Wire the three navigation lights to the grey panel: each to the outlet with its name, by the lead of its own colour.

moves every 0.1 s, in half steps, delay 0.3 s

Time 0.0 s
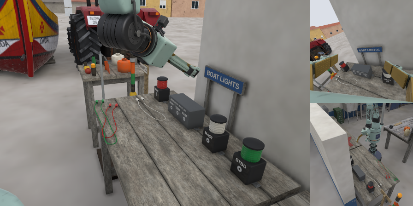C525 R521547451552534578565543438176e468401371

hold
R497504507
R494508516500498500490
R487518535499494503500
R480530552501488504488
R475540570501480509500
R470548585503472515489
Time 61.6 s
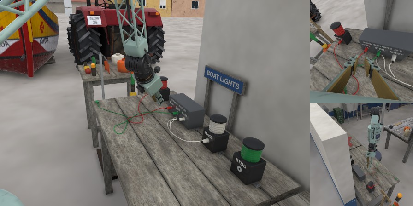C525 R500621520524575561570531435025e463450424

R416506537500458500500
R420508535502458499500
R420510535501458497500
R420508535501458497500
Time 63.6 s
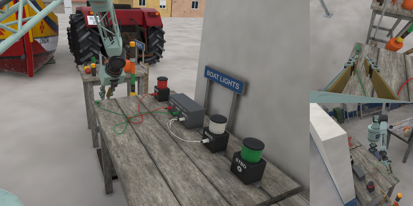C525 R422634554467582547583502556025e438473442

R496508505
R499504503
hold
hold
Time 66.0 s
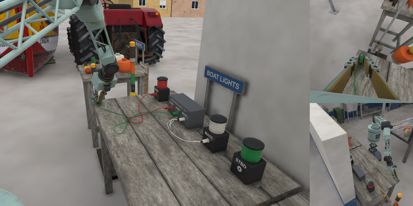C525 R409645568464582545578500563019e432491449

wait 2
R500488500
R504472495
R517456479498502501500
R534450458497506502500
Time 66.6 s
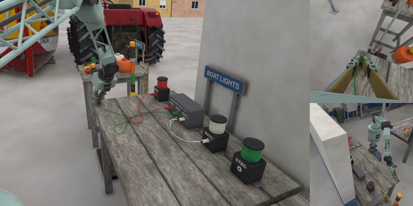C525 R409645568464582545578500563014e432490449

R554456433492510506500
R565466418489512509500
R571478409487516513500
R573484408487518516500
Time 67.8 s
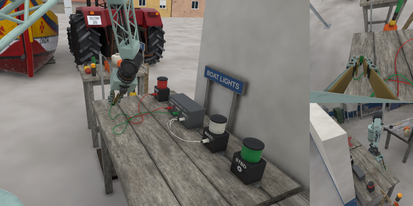C525 R444629525463579549592524531014e457459431

R575498407492528510500
R576498408494530509500
R575498407494530509500
R573500408493530507500
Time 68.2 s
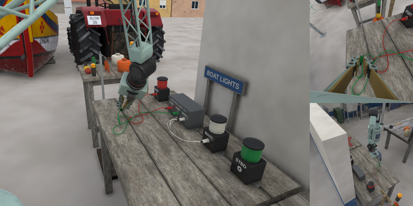C525 R461628504467577554594534508014e473451421

R574500409493530504500
R576500408493530504500
R576500408494532502500
R576504408494532502500
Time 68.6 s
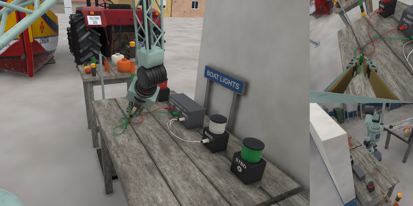C525 R475627487474577558592539490014e482448414

R575504407494532499500
R576504408493532497500
R576504408492532496500
R577506407492532496500
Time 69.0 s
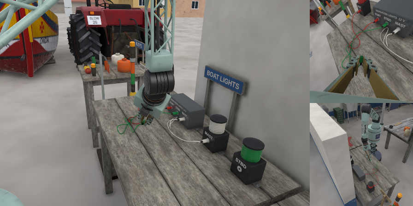C525 R492627466487578561585540466014e495444403

R579506409491532494500
R579506409491532494500
R577506410490532492500
R579508409491530489500
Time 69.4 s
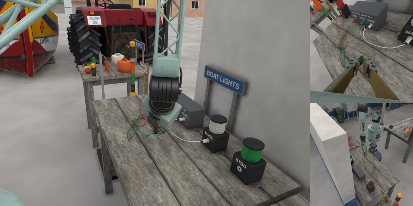C525 R508628447502580560576537447014e504442394

R580510411489530488500
R580510411489532488500
R581510409488532489500
R581510412487530487500
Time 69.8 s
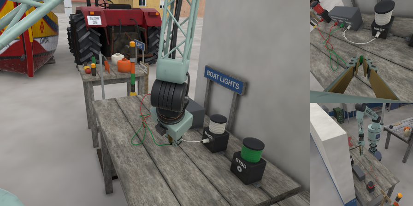C525 R521629430515582555567532433014e510441388

R585512414487528487500
R586514416488528486500
R591518424490528485500
R594522439491526487500
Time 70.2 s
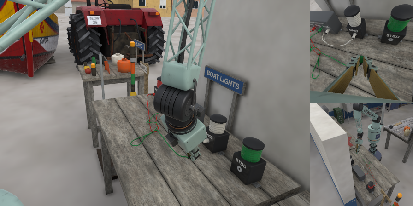C525 R540631410533584543553522418014e519442379

R590522473495518489500
R580518504498512489500
R558512519
R541504518501504494500
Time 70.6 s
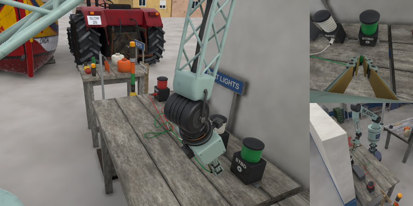C525 R558635398544583534541515410014e528447374

R525500512
R514500507
hold
hold
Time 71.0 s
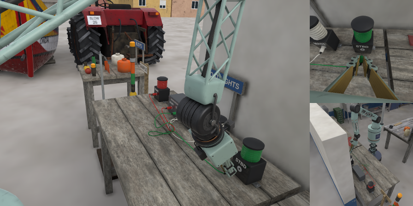C525 R567636400548581533538514409014e529449375

hold
hold
hold
R507500503
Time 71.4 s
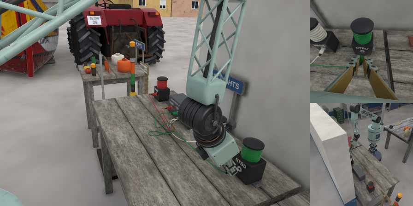C525 R568636401548581533538514409014e529449374

R512500504
R516502506
R515500504500502500500
R516500506
R516498506499500498500
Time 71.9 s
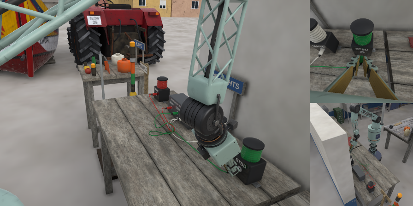C525 R570636402548581533538514409014e530450374

R517500508
R520500508
R523500509
R524500511
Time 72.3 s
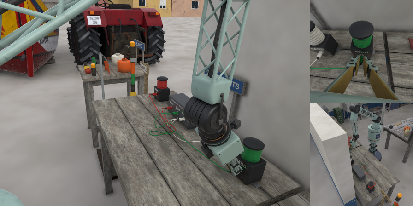C525 R573636403548581532538514409014e530449374

R520498508
hold
hold
R511500505
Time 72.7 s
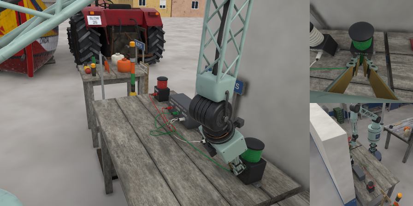C525 R574636403546583532538514409014e530448373

R504500502
R500500500
R499500498
hold
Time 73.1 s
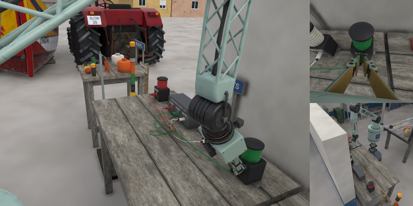C525 R574636403547582532538514409014e530449373

R499500498500502500511
hold
hold
hold
hold
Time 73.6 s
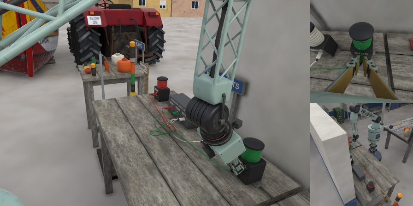C525 R574636403549581533538514409014e530450374

hold
R498490497
R493480493
R484462487
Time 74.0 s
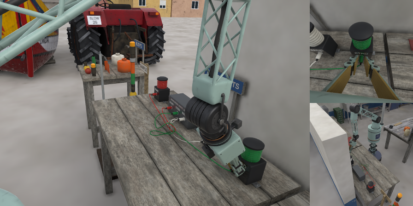C525 R574636403549581532537514408025e530450374

R473446482500500500515
R461432473
R449426467498500501530
R439430463
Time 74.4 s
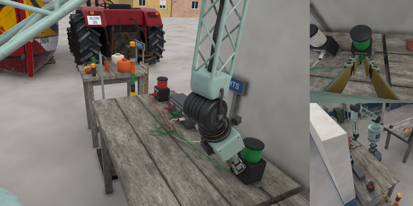C525 R571629401549581532537514408026e526443371

R436438466500500500521
R444454470
R453470476499500503521
R467482483
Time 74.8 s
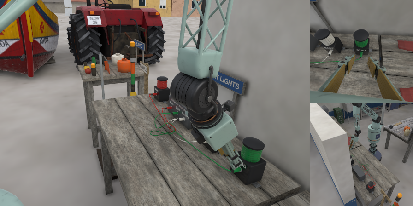C525 R561616394549581532537514408058e519431367

R476488490498498501520
R487492494
R493496497500500500500
hold
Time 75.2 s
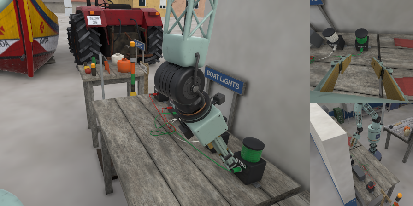C525 R552610390549581532537514408088e513424364

hold
R497500499
hold
R500500500
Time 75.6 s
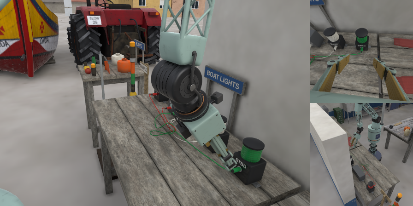C525 R551609389549581533538514408099e512423364

hold
hold
hold
hold
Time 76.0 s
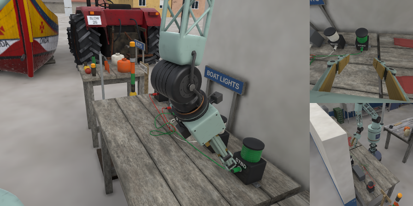C525 R550609389549581532538514408099e512422364

hold
hold
hold
hold
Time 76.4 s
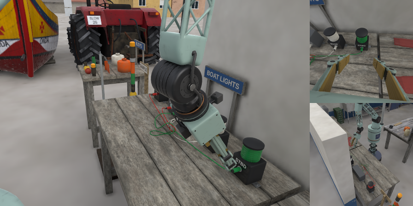C525 R550609389549581532538514408099e512422364

hold
hold
hold
hold
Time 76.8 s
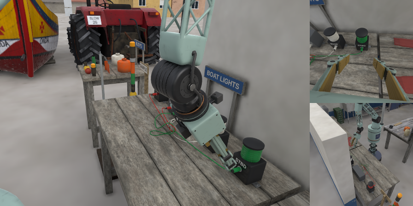C525 R550609389549581532538514408099e512422364

done
